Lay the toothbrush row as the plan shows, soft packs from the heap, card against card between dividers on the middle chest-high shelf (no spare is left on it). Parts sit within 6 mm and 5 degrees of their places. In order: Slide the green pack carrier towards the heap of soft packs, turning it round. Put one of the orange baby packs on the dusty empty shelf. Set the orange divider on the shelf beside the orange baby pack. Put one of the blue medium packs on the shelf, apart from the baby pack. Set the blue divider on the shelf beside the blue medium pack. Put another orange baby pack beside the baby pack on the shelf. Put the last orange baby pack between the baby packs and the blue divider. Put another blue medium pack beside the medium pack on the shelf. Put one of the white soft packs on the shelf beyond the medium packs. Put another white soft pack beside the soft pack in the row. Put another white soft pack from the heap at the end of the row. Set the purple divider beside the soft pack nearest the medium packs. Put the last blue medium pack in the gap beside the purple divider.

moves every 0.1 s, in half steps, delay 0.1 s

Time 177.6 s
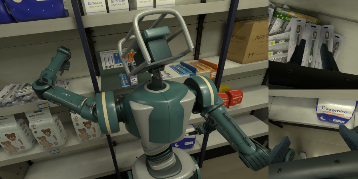C529 R592704443467577555586500552110e605638342 L354585486439573532578549537034e388569396

hold
L500500500500500500500
hold
L500504500500500500497
L490524497504502500500e492508483
L477544493508502501500
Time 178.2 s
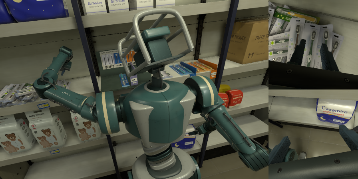C529 R592704443467577555586500552110e605638342 L355586486438572531578551537031e388569397

L469554491508500501500
L469556493506500501500
L475546497
L484530498502500500497
L492514497502500500497
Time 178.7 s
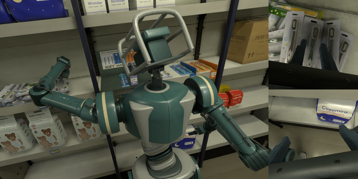C529 R592703443467577555586500552110e606638342 L348599485438570535578549539031e384575391

L498504498
L500500500
L500500502498500500497
hold
L500500500500500498497
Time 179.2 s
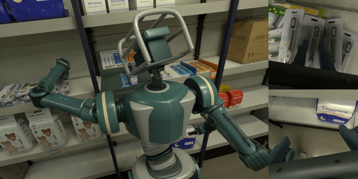C529 R592704443467577555586500552110e606638342 L346601484438569536578549540025e384576391

hold
L500500500500500500497
L500500500
L500500500500500500497
hold
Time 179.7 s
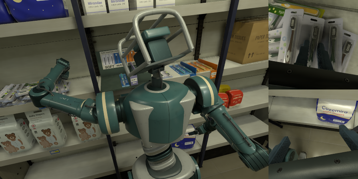C529 R592704443467577555586500552110e606638342 L347601484438570536578549539019e384576391

hold
L500500500500500500497
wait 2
L512478503
L527458503500502500500
L542448483502510496500
